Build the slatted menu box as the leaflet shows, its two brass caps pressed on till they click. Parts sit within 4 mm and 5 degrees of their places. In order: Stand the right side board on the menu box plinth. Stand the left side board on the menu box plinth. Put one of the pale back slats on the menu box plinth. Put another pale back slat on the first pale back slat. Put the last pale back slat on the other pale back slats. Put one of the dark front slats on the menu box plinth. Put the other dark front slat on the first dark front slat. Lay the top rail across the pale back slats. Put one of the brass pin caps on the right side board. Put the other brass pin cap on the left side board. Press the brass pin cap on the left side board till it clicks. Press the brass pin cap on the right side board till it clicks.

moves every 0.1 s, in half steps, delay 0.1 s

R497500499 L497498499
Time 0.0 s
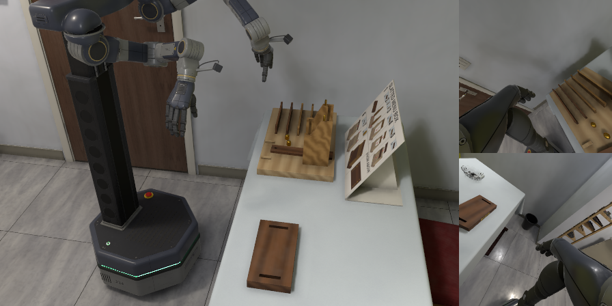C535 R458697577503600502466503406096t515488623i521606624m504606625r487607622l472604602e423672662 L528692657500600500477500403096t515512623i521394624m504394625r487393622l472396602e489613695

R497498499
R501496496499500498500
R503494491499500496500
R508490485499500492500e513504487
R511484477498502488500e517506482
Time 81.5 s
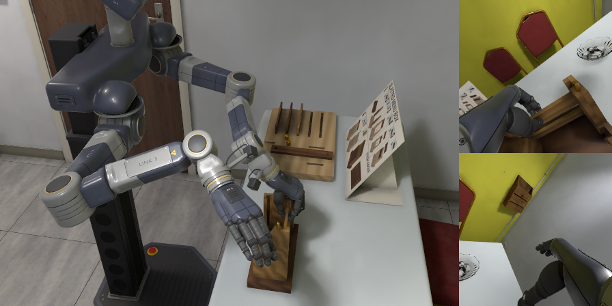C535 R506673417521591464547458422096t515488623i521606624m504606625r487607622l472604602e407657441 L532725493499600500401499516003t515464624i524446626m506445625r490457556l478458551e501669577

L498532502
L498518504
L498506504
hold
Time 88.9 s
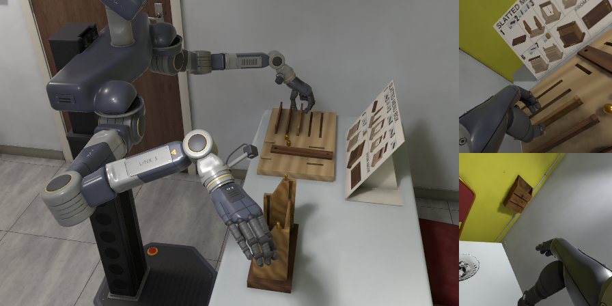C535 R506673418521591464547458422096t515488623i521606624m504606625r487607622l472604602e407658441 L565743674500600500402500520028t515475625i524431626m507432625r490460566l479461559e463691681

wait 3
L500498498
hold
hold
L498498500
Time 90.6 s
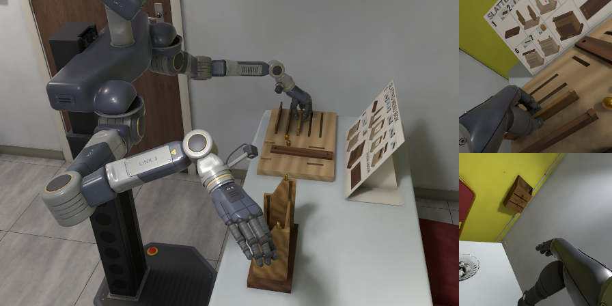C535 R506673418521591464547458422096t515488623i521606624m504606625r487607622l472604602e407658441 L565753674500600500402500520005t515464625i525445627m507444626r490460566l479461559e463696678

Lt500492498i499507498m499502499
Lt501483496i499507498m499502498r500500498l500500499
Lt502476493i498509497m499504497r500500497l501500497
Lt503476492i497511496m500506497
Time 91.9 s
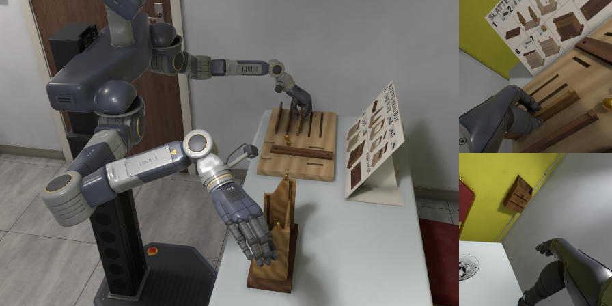C535 R506673418521591464547458422096t515488623i521606624m504606625r487607622l472604602e407658441 L565750674500600500402500520002t515463625i526446627m507445625r490459558l479460552e462693680

L505430467e507472511
L511430441e515472509
L513436419t504479492i497512495m499509496r500499499e524474504
L512446409e530474499
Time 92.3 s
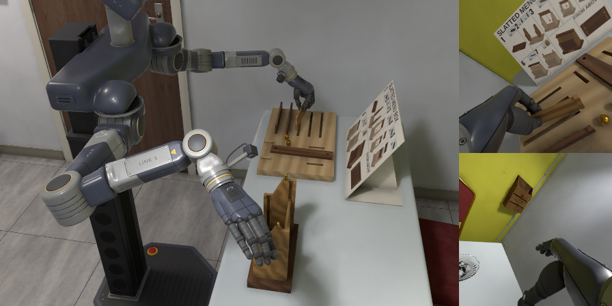C535 R506673418521591464547458422096t515488623i521606624m504606625r487607622l472604602e407658441 L567735665501600500402501520002t513463625i524447627m507444625r490458557l478459551e465687682

L510452403
L509456401
L507458401
L503462399e547480482
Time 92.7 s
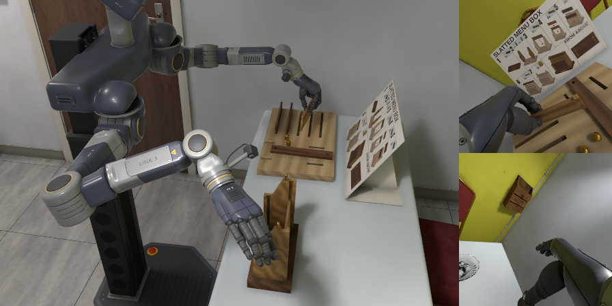C535 R506673418521591464547458422096t515488623i521606624m504606625r487607622l472604602e407658441 L569725643500600500402500520002t513463625i525447626m507443626r490458556l478459551e474683680

L501464400t505479492m499510495r500499500e548476480
L499464400e552478473
L497466398502500500500e555480467
L495466396e557476463
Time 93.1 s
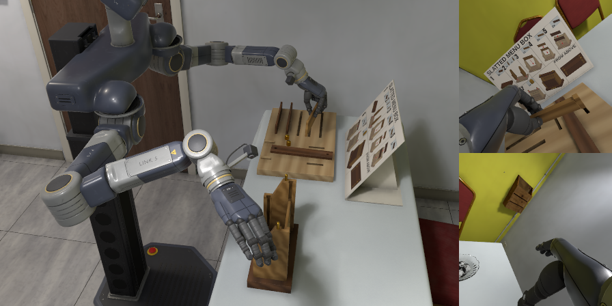C535 R506673418521591464547458422096t515488623i521606624m504606625r487607622l472604602e407658441 L570717621500600501402500520002t514463625i525447626m507443626r490457556l478459551e485678674

L493468396
L491468398
L489468399t506479492e554478447
L485470399e553474441
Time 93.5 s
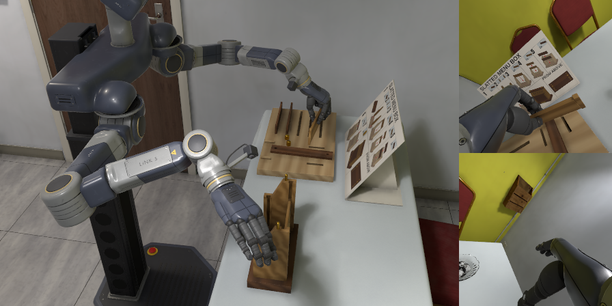C535 R506673417521591464547458422096t515488623i521606624m504606625r487607622l472604602e407658441 L568711598501600501402500520002t514463625i525447626m507443626r490457556l478459551e497673664

L483472399e551476435
L481470399502500498500e548476430
L479470399e544478426
L477474400e539476422
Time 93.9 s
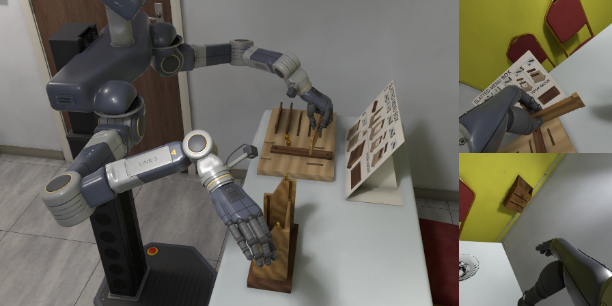C535 R506673417521591464547458422096t515488623i521606624m504606625r487607622l472604602e407658441 L565704576501600502402501520002t514463625i525447626m507444625r490457556l478459551e507668649

L475474400e535474417
L473474400e529474415
L469474402
L467474402
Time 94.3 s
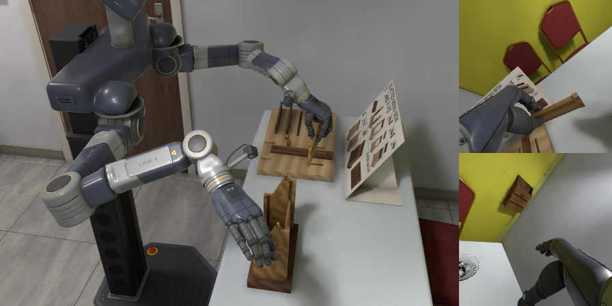C535 R506673417521591464547458422096t515488623i521606624m504606625r487607622l472604602e407658441 L559699553501600503402501520002t514463625i525447626m507444625r490457556l478459551e513663630

L465476403
L463476403502500500500e504474403
L461478403e496476406
L458480405e489482403
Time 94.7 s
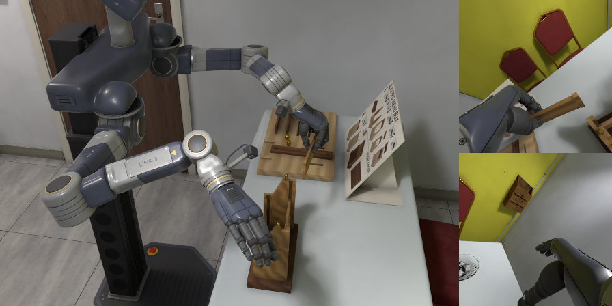C535 R506673417521591464547458422096t515488623i521606624m504606625r487607622l472604602e407658441 L552694531501600504402500520002t515463625i525447626m507444625r490457556l478459551e514658609

L456484405e482482405
L454486406e474484406
L452490408t507479492i495513495e467486402
L450494410e460488409
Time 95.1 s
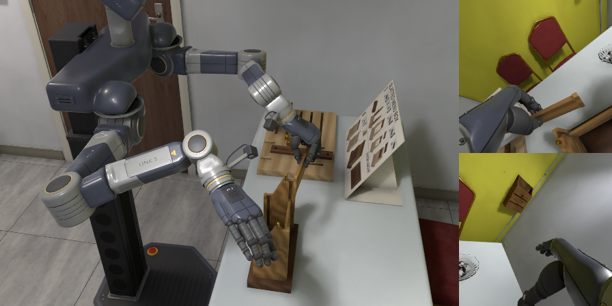C535 R506674417521591464547458422096t515488623i521606624m504606625r487607622l472604602e407658441 L542691510501600504402500520002t515463625i525447626m507444625r490457556l478459551e508654589

L453506422
L461518439
L475518466
L487522487
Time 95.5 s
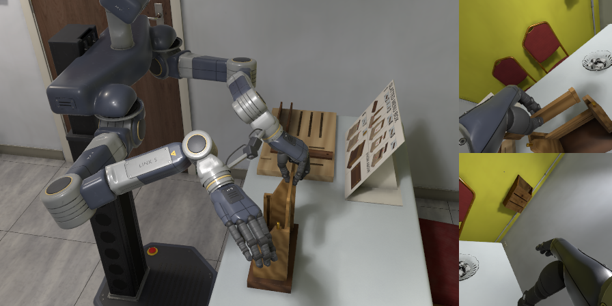C535 R506673417521591464547458422096t515488623i521606624m504606625r487607622l472604602e408658441 L533693494501600504402500520002t516463625i524445627m507445625r490457556l478459551e501655575

hold
hold
L498498502t504479492
hold
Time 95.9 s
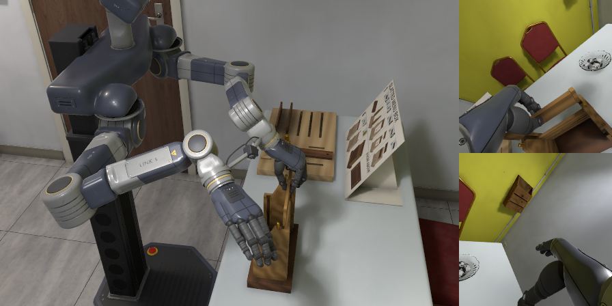C535 R506673417521591464547458422096t515488623i521606624m504606625r487607622l472604602e408658441 L532696493501600504402500520002t516463625i524445627m507445625r490457556l478459551e500656575

hold
hold
L499498506502500500500
hold
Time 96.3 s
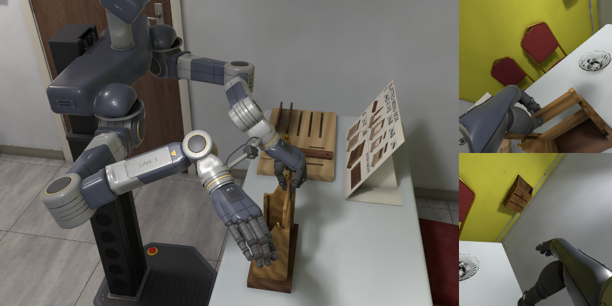C535 R506673417521591464547458422096t515488623i521606624m504606625r487607622l472604602e408658441 L532696493501600504402500520002t516463625i524445627m507445625r490457556l478459551e500656575

hold
hold
L498502504498500500500
L499506506
L499508506498498498500
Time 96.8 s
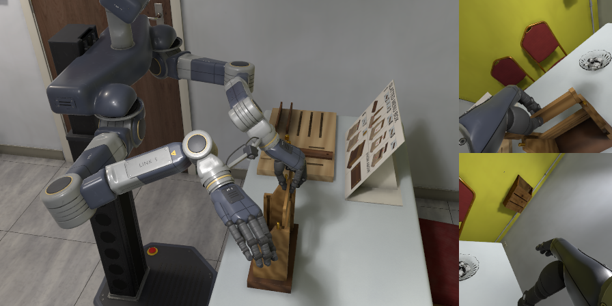C535 R506673417521591464547458422096t515488623i521606624m504606625r487607622l472604602e408658441 L532697493501600504402500520002t516463625i524445627m507445625r490457556l478459551e501656576

L496506504
L496508502500500500500
L498508500t503479492i498514495
L498508498502500500500
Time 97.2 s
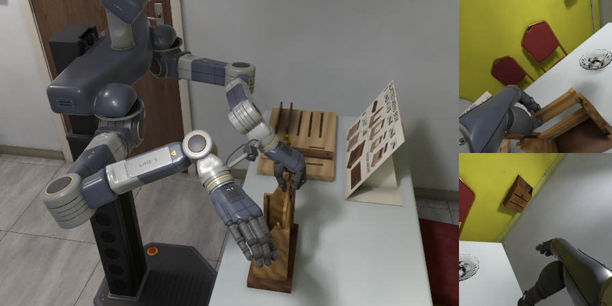C535 R506673417521591464547458422096t515488623i521606624m504606625r487607622l472604602e408658441 L532699493501600504402501519002t516463625i524445627m507445625r490457556l478459551e501657576

L496504496
L496502498
hold
hold
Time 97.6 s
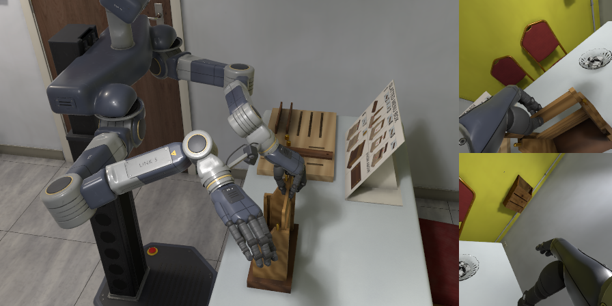C535 R506673417521591464547458422096t515488623i521606624m504606625r487607622l472604602e408658441 L532700492502600504402501519002t516463625i527446627m507445625r490457556l478459551e500658574

hold
L498494502
L498492502
L496490502
L496490502
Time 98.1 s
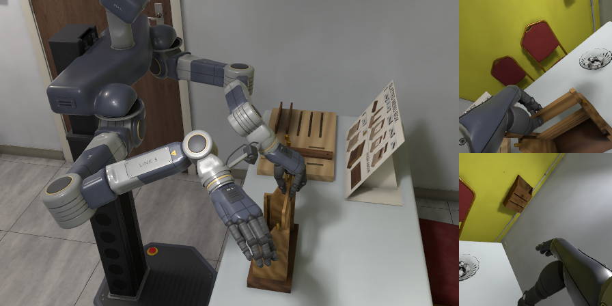C535 R506673417521591464547458422096t515488623i521606624m504606625r487607622l472604602e408658441 L532699492502600504402501519002t516463625i527446627m507445625r490457556l478459551e500657574

hold
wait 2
L501496506500498500500
L501492508502494500500
L501490508502492500500
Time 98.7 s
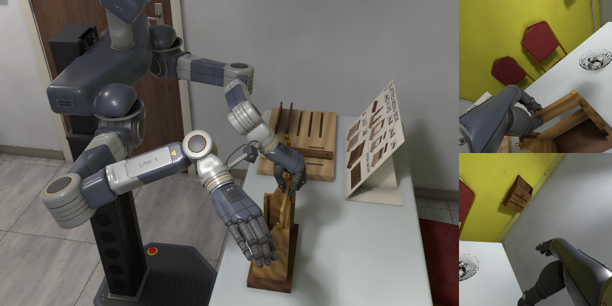C535 R506673417521591464547458422096t515488623i521606624m504606625r487607622l472604602e408658441 L532698493501600505402501518002t516463625i527446627m507444625r490457556l478459551e500657574

L499492506502492500500
hold
L498500504
hold
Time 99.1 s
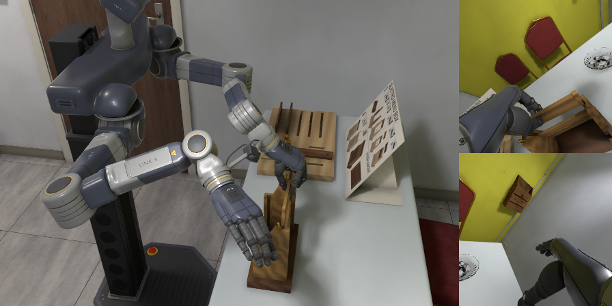C535 R506673417521591464547458422096t515488623i521606624m504606625r487607622l472604602e408658441 L532697493501600506401500514002t515463625i527447627m507444625r490457556l478459551e499656573

hold
L498498502
hold
Li494514495m499508496
L498500502500496498500
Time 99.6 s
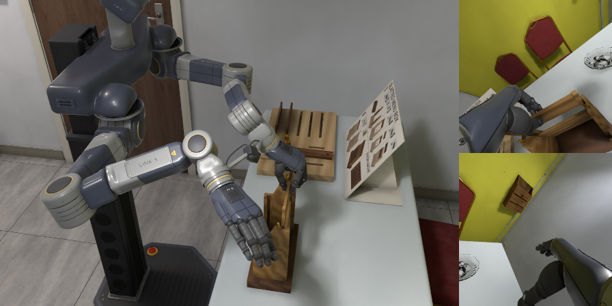C535 R506673417521591464547458422096t515488623i521606624m504606625r487607622l472604602e408658441 L532697493501600506401500514002t515463625i526446627m507444625r490457556l478459551e499656573

L498504500502494498500
L498508500502496498500
L498508502t505478492i497512495
L498506500
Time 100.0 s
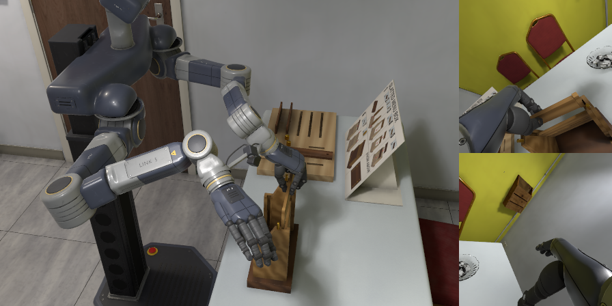C535 R506673417521591464547458422096t515488623i521606624m504606625r487607622l472604602e408658441 L532699493502600507401502511002t514463625i524447627m507444625r490457556l478459551e498657571

L498504496
L496502496502500500500
hold
hold
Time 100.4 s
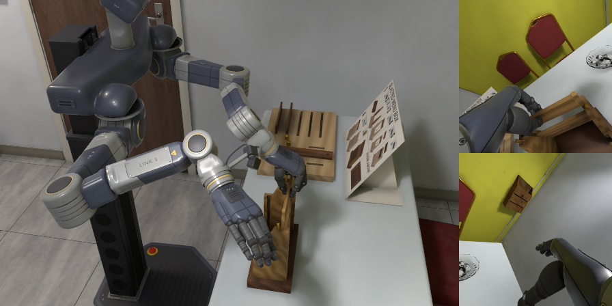C535 R506673417521591464547458422096t515488623i521606624m504606625r487607622l472604602e408658441 L532699492502600508401502511002t515463625i525447626m507444625r490457556l478459551e496657570

hold
L498494504
L498490504
hold
hold
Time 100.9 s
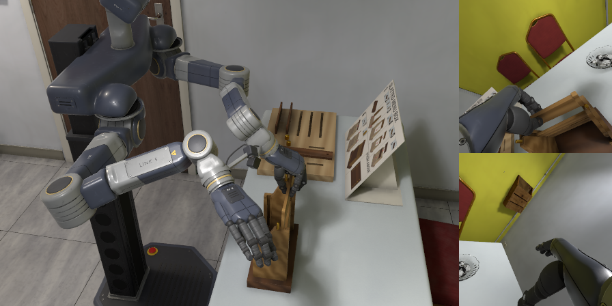C535 R506673417521591464547458422096t515488623i521606624m504606625r487607622l472604602e408658441 L532698492502600508401501511002t515463625i525447626m507444625r490457556l478459551e496656570

hold
L498494504500498500500
L499490506500496498500
L497490508500496498500
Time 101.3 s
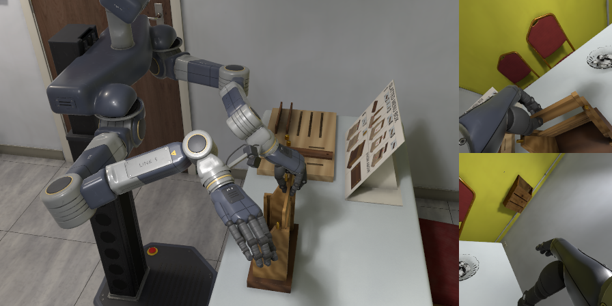C535 R506673417521591464547458422096t515488623i521606624m504606625r487607622l472604602e408658441 L532697492503600508400502509002t515463625i525447626m507444625r490457556l478459551e496656570

L497490508502496500500
L499494506
L498500504
hold
